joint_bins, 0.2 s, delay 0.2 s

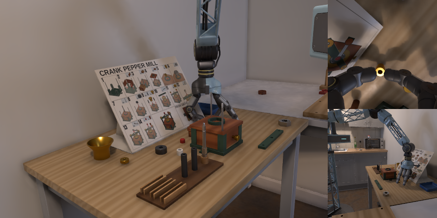R joints -41 73 -29 77 44 41 92, 775 309 843, 0 0 -100, -10 -99 0, 12, tips 0 -23 158, 30 114 165, 0 13 160, -30 114 165. Torso joints 693. Base. Camera -302 478 1212, 96 0 -28, -2 -100 -6

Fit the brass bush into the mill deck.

127 125 127 130 127 129 128 0 128 128 128 128 125 131 128 128 128 128 123 131 128 128 128 128
